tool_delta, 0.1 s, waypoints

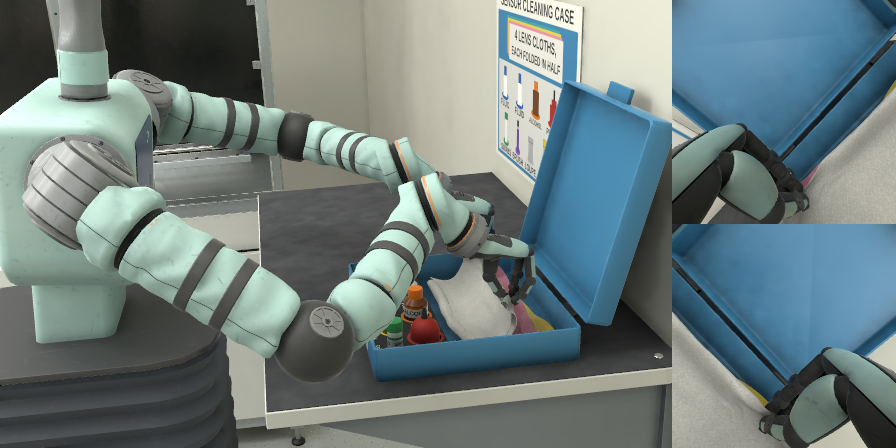R 227 512 1063, 20 98 2, 97 -20 10, 0, tips 13 22 104, 17 32 102, 4 33 102. L 208 513 1243, 20 98 3, -97 20 -10, 0, tips 13 -21 104, 16 -29 100, 4 -31 102. Base. Camera 591, -2 34 94, 100 7 0

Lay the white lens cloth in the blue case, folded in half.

R500508511502500500500t502517495i498493495m501498499 L500492510498500500501t502485496i500504497m500501500
